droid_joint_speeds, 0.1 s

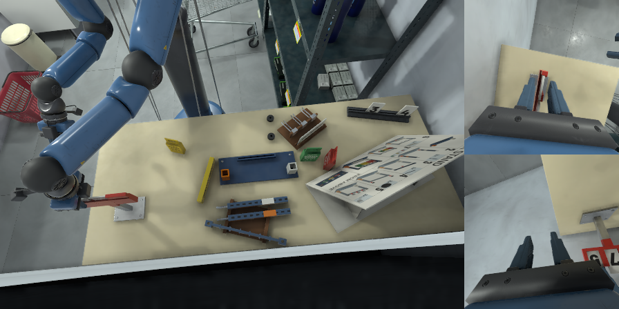R joints 8 -16 119 3 -61 -10, 482 -261 136, 67 -4 -74, -1 100 -7, 36. L joints -25 46 54 14 -90 126, 642 -101 202, 5 -29 -95, -98 -17 0, 28. Torso joints 832. Base. Camera 740 387 848, -38 -9 -92, -8 99 -6

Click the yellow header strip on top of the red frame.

[0.00, 0.00, 0.00, 0.00, 0.00, 0.00, 0.61, 0.00, 0.00, -0.01, 0.00, 0.00, 0.00, 0.70, 0.000, 0.000, 0.000, 0.00]
